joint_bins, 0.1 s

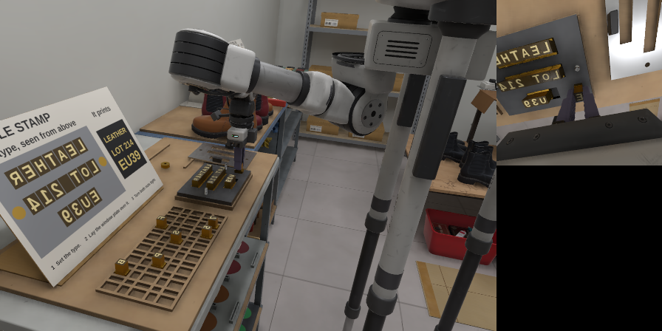R joints -43 107 101 139 87 71 -94, 533 -128 61, 0 1 -100, 1 -100 -1, 15. Torso joints 676. Base. Camera 264 805 502, 23 -88 -42, -96 -28 6

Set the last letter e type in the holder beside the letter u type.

128 128 128 128 128 128 128 68 128 128 128 128
